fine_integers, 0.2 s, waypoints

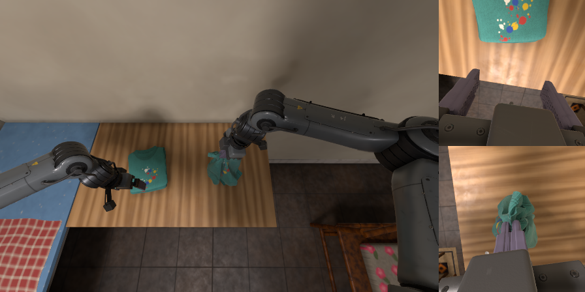R 452 -16 330, 0 34 -94, 99 11 4, 3. L 351 359 232, 0 0 -100, 0 -100 0, 94. Base. Head 0 66. Camera 220 0 926, 41 0 -91, 0 -100 0
45244,-1574,33038,-19192,-21519,-3762,316,35096,35906,23161,-31405,27,-36,9400,0,0,0,-3,11501

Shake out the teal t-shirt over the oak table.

46265,-2035,36463,-19070,-20974,-4276,0,35091,35908,23152,-31400,27,-31,9400,-17,21,1,-11,11501
